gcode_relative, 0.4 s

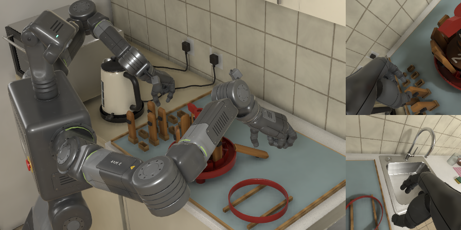R 480 -345 316, 11 23 -97, 91 -42 0, 59, tips 15 10 125, 23 84 125, 6 83 126, -10 40 66, -22 39 59. L 394 193 186, -3 14 -99, -98 -19 0, 12, tips 15 -27 124, 16 -66 125, 6 -44 74, -10 -41 66, -21 -39 59. Base. Camera -188 -1380 1186, 31 79 -53, 91 -40 -7

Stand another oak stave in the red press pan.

T1 G91 G1 X-0.2 Y0.8 Z0.5
T2 G91 G1 X1.3 Y19.2 Z-46.8 A1.1 B0.3 C2.9 S12.7
